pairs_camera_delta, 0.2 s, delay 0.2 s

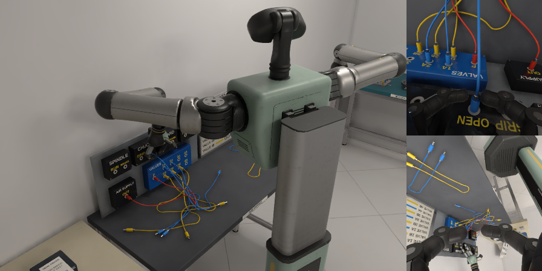R 518 -121 1778, -51 84 19, 39 43 -82, 16, tips 0 -18 129, 23 101 130, 0 16 131, -23 102 129. L -210 93 1647, -14 77 63, -63 42 -66, 14, tips 0 17 129, 23 -100 131, 0 -15 131, -23 -98 133. Base. Camera 1077, -2 -88 -47

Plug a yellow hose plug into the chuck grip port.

R: position x=-8 y=+5 z=-3 rotation rx=-0.1 ry=-0.9 rz=-0.5 thumb thumb_x=+0 thumb_y=-1 thumb_z=+0 index index_x=+0 index_y=+2 index_z=-1 middle middle_x=+0 middle_y=+0 middle_z=+0 ring ring_x=+0 ring_y=+0 ring_z=+0 | L: position x=+4 y=-5 z=-7 rotation rx=+0.0 ry=-0.1 rz=+0.0 grip=+2 thumb thumb_x=+0 thumb_y=+1 thumb_z=+0 index index_x=+0 index_y=-2 index_z=-1 middle middle_x=+0 middle_y=-1 middle_z=+0 ring ring_x=+0 ring_y=-5 ring_z=-5 | base forward=+0 left=+0 turn_left=+0.0
